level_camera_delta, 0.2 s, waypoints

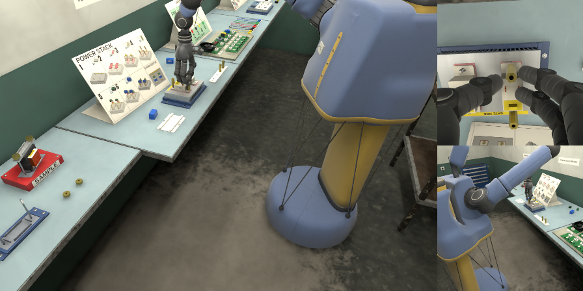R -130 650 1281, 1 100 0, -44 0 -90, 17, tips 0 -21 177, 15 20 179, -15 18 178. Base. Camera 1579, 2 63 77, 100 -3 0

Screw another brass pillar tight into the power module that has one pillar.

R499500498500452500501t500499500i500501500m500501500 B500500500
